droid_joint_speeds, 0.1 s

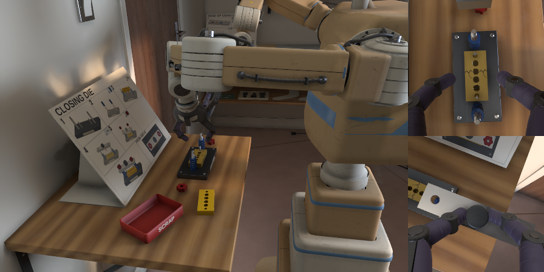R joints 121 28 -119 127 -55 -17 -106, 429 -160 916, 47 18 -86, 35 -94 -1, 20, tips 0 -18 145, 0 19 146. L joints 98 12 -100 84 -54 14 166, 430 -2 876, 0 -47 -88, -100 0 1, 50, tips 0 34 146, 0 -33 147. Torso joints 439. Base. Camera 211 862 1301, 20 -88 -43, -98 -20 -4

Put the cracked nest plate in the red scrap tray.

[-0.01, 0.00, 0.00, 0.00, 0.00, -0.01, 0.00, 0.96, 0.000, 0.000, 0.000, 0.000, 0.000, 0.000, -0.01, 0.00, 0.00, 0.00, 0.00, -0.01, 0.00, 0.60, 0.000, 0.000, 0.000, 0.000, 0.000, 0.000, 0.003, 0.000, 0.000, 0.00]
